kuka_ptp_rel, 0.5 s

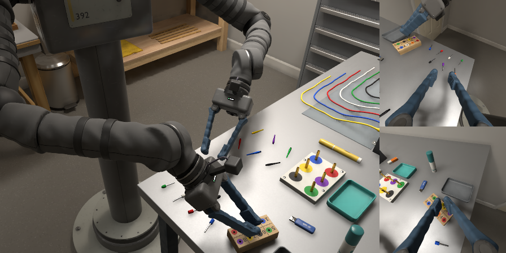R joints 64 14 -74 69 -139 50 -2, 724 73 69, 52 50 -69, 70 -71 1, 7. L joints 24 53 -42 119 -129 55 -28, 499 128 67, 41 -65 -64, -85 -53 0, 30. Camera 1002 -240 640, -68 40 -62, 50 87 1

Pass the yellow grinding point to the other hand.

R: PTP_REL {A1 -0.95, A2 -0.51, A3 0.00, A4 -1.39, A5 0.16, A6 -1.36, A7 -0.47}
R: GRIP(5.6)
